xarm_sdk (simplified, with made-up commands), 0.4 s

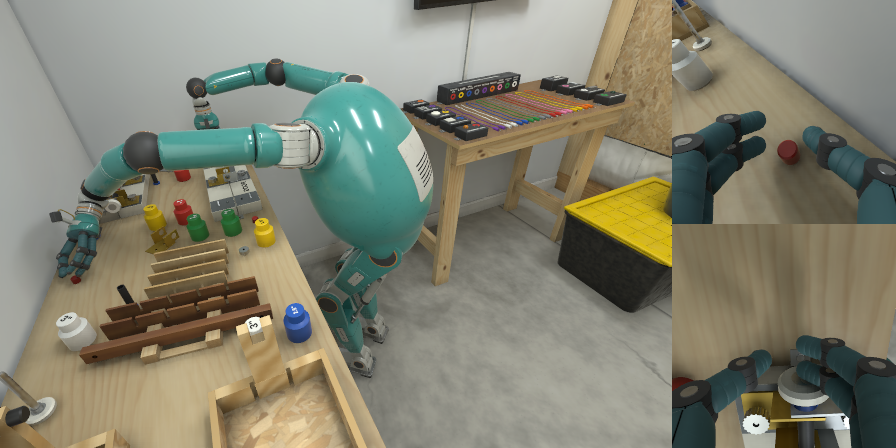R 612 -45 923, 2 -1 -100, -71 -70 -1, 19, tips 0 -19 146, 12 18 147, -12 18 146. L 518 634 897, -30 81 -50, 94 17 -29, 29, tips 0 24 145, 12 -23 147, -12 -22 147. Base. Camera -387 948 1443, 36 -73 -57, -92 -40 -7
right.set_servo_cartesian([612.2, -44.9, 923.1, -179.5, -1.3, -45.5])
right.set_gripper_position(131)
right.move_thumb(0.0, -18.8, 145.6)
right.move_index(11.5, 17.8, 146.5)
right.move_middle(-11.5, 17.6, 146.5)
left.set_servo_cartesian([518.5, 633.8, 897.3, -149.6, -54.7, 74.8])
left.set_gripper_position(198)
left.move_thumb(0.0, 24.0, 145.4)
left.move_index(11.5, -22.6, 146.5)
left.move_middle(-11.5, -22.3, 146.6)
base.move(0.0, 0.0, 0.0)

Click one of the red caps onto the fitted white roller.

right.set_servo_cartesian([612.1, -44.4, 923.0, -179.5, -1.3, -45.6])
right.set_gripper_position(134)
right.move_thumb(0.0, -19.1, 145.8)
right.move_index(11.5, 18.4, 147.0)
right.move_middle(-11.5, 16.9, 146.4)
left.set_servo_cartesian([518.7, 633.7, 879.2, -149.8, -54.6, 75.0])
left.set_gripper_position(199)
left.move_thumb(0.0, 23.5, 145.4)
left.move_index(11.5, -22.7, 146.5)
left.move_middle(-11.5, -21.7, 146.6)
base.move(-0.1, 0.2, 0.0)
